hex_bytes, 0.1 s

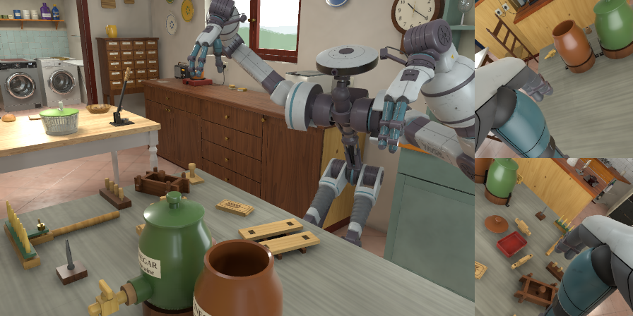R -105 154 1446, 0 100 1, -55 1 -83, 119, tips 21 -14 152, 30 130 154, 6 130 155. L 381 245 886, 0 100 0, 55 0 83, 119, tips 21 14 152, 30 -130 154, 6 -130 154. Base. Camera 619, 0 33 95, 100 -1 0

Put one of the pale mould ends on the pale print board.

80080080080080080000080080080080080080080080080080080080080080080000080080080080080080080080080082D7B5847
